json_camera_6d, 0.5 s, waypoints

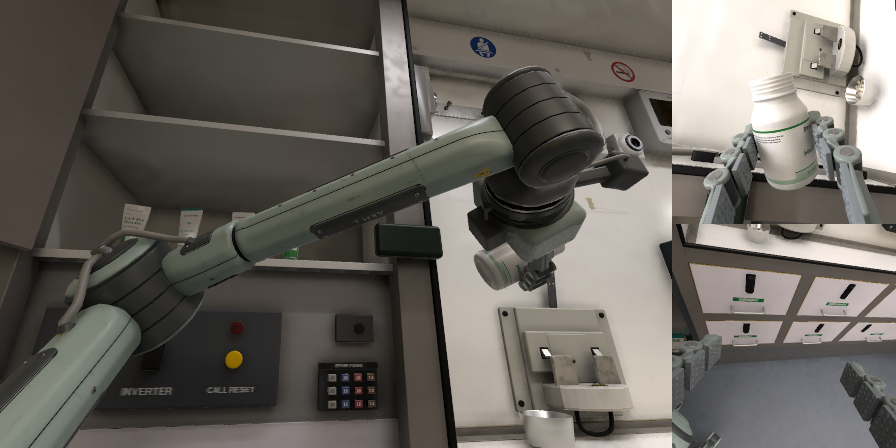R 399 9 101, 15 85 51, 99 -12 -9, 116. L 224 44 413, 38 44 81, 36 74 -57, 49. Camera 141, 0 -93 36
{"right": {"position": [0.399, 0.009, 0.101], "rotation": [0.017, -0.520, 0.854, 0.989, -0.117, -0.091], "gripper": 0.116}, "left": {"position": [0.224, 0.044, 0.413], "rotation": [0.852, -0.508, -0.128, 0.358, 0.743, -0.565], "gripper": 0.049}}

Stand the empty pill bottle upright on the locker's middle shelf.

{"right": {"position": [0.399, 0.009, 0.101], "rotation": [0.017, -0.520, 0.854, 0.989, -0.118, -0.092], "gripper": 0.116}, "left": {"position": [0.070, -0.080, 0.430], "rotation": [0.508, -0.852, 0.128, 0.794, 0.404, -0.455], "gripper": 0.041}}
